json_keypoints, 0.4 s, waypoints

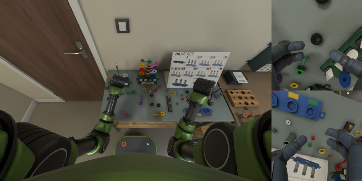R 385 -390 915, 0 0 -100, -38 93 0, 38, tips 0 -28 145, 12 27 147, -12 27 147. L 505 138 835, 0 0 -100, 87 50 0, 43, tips 0 31 129, 12 -29 130, -12 -29 131. Base. Head 0 60. Camera 99 -1 1551, 50 0 -87, 0 -100 0
{"right": {"points": [384.6, -389.7, 1034.9, 395.6, -416.9, 914.9, 373.6, -363.3, 914.8], "thumb": [0.0, -27.9, 145.3], "index": [11.5, 27.1, 147.0], "middle": [-11.5, 27.1, 146.7]}, "left": {"points": [505.5, 137.1, 955.3, 532.6, 153.0, 835.4, 478.1, 122.0, 835.3], "thumb": [0.0, 30.6, 129.2], "index": [11.5, -28.9, 130.1], "middle": [-11.5, -29.4, 130.6]}, "base": [0.0, 0.0, 0.000], "head": [-0.001, 1.047]}

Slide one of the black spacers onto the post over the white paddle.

{"right": {"points": [384.6, -389.6, 1034.8, 395.5, -416.8, 914.9, 373.7, -363.4, 914.7], "thumb": [0.0, -28.0, 145.3], "index": [11.5, 27.0, 147.0], "middle": [-11.5, 27.2, 146.7]}, "left": {"points": [505.0, 137.6, 901.7, 532.3, 153.5, 781.7, 477.6, 122.3, 781.7], "thumb": [0.0, 30.8, 129.1], "index": [11.5, -28.8, 129.5], "middle": [-11.5, -29.3, 130.3]}, "base": [0.0, 0.1, 0.000]}
